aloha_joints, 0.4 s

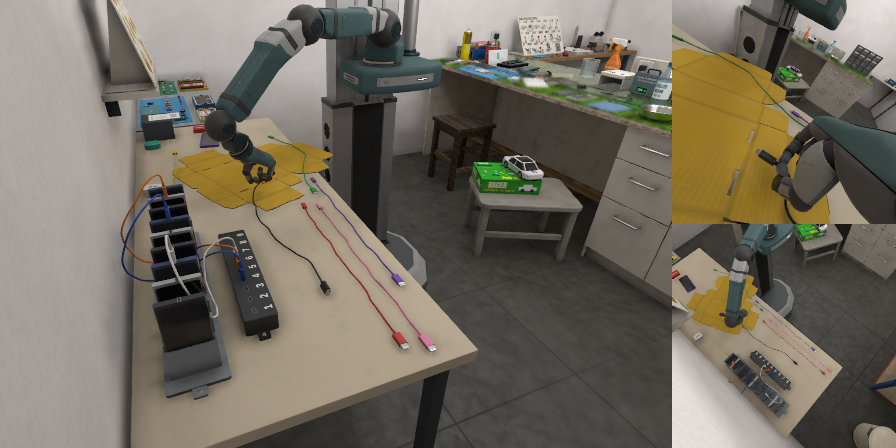R joints 65 78 52 85 -154, 255 -481 36, -25 -9 -97, -9 99 -7, 0, tips 17 39 108, 19 52 109, 7 45 62. Torso joints 685. Base. Camera 1353 -689 556, -79 32 -51, 38 93 0
[1.132, 1.363, 0.911, 1.489, -2.695, 0.00, 0.017, 0.039, 0.108, 0.019, 0.052, 0.109, 0.007, 0.045, 0.062, 0.685, 0.000, 0.000, 0.000]

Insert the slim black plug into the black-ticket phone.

[1.128, 1.463, 0.816, 1.487, -2.691, 0.01, 0.020, 0.055, 0.097, 0.023, 0.036, 0.098, 0.007, 0.046, 0.061, 0.685, 0.000, 0.000, 0.000]
